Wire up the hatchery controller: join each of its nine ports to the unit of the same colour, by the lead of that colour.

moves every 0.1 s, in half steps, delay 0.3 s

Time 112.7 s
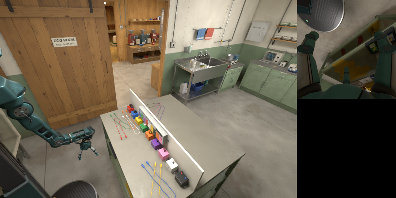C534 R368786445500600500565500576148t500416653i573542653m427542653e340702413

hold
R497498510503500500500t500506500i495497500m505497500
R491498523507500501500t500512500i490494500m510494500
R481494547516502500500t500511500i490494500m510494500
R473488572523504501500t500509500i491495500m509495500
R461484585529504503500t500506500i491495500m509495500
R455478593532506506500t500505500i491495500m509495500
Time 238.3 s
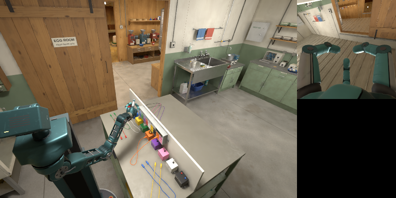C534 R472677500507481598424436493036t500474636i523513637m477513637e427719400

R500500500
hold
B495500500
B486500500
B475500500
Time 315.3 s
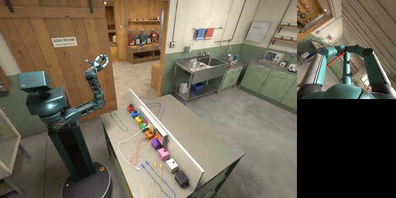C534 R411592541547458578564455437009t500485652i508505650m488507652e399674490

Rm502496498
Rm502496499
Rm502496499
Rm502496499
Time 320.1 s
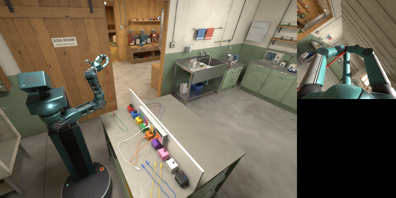C534 R412590538546457577564455437009t500485652i508505650m488507652e401673487

R551454409511500493500m502496498
R550452411511500493500m502496499
R550452411511500493500m502496499
R548452410511500493500m502496499
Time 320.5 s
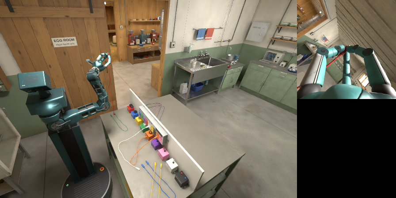C534 R422581521544449574561457434009t500485652i508505650m488507652e415668472

R549454408511500493500m502496498
R551454409511500493500m502496498
R551454409511500493500m502496498
R550452411511500493500m502496498
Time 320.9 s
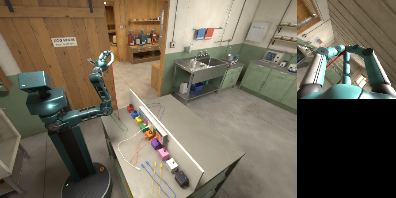C534 R433571502542442570560459431009t500485652i508505650m488507652e426663451

R548452412511500493500m502496499
R548454412512500492500m502496499
R547456414511500493500m502496499
R540462429510502495500m502496498
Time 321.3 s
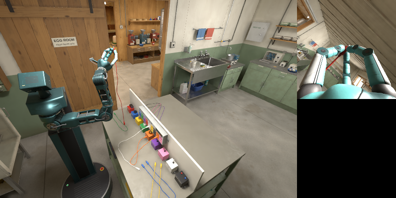C534 R444561483539435566558462428009t500485652i508505650m488507652e430657432

R528472448508502497500m502496498
R515484473m502496498
R506494492m502496498
Rm502496499
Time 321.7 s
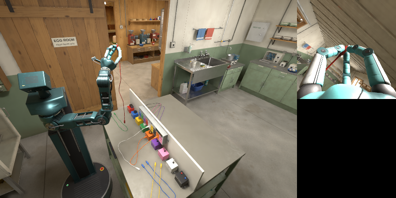C534 R452553467536430561557465426009t500485652i508505650m488507652e429652420

Rm502496499
Rm502496499
R498500499m502496498
Rm502496498
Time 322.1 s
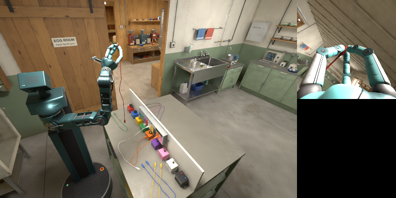C534 R453552466536429560556465425009t500485652i508505650m488507652e429652419

Rm502496498 B498500500
Rm502496499 B488500500
Rm502496499 B473500500
Rm502496499 B458500500
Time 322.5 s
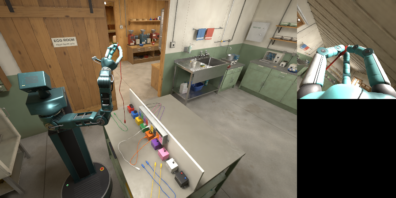C534 R453552466536429560556465425009t500485652i508505650m488507652e429652419

Rm502496498 B449500501
Rm502496498 B449500501
Rm502496498 B456500501
Rm502496498 B470500501
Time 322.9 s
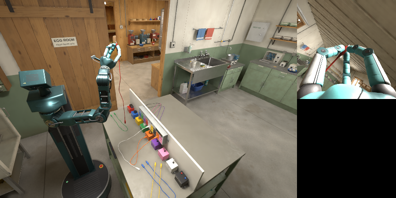C534 R446552479536429560556465425009t500485652i508505650m488507652e422652432

Rm502496498 B487500500
Rm502496499
Rm502496499
Rm502496499
